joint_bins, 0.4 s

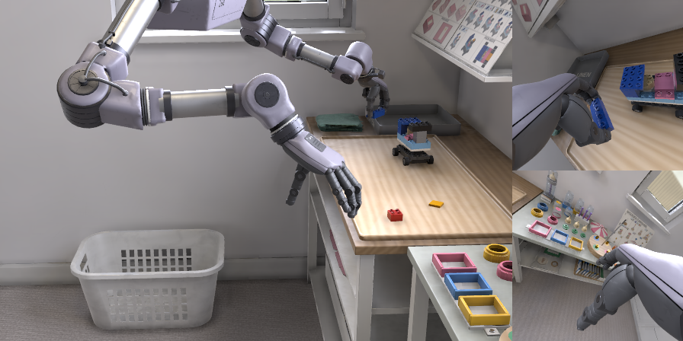R joints -24 51 126 27 -58 32, 397 -406 254, 0 0 -100, 100 0 0, 96, tips 15 -12 123, 26 105 124, 5 106 125, -16 106 122, -40 102 103. L joints -19 49 88 10 -61 84, 343 650 152, -1 0 -100, -38 -93 0, 57, tips 14 -12 124, 24 -84 125, 5 -84 125, -12 -42 56, -28 -40 51. Torso joints 736. Base. Camera 640 -1540 732, -29 90 -34, 95 31 -1

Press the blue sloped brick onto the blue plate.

128 128 128 128 128 128 255 128 128 128 128 128 128 128 128 128 128 128 128 128 128 128 145 132 115 153 160 58 112 128 128 128 128 128 128 128 128 128 128 128 128 128 128 128 128 128 128 128
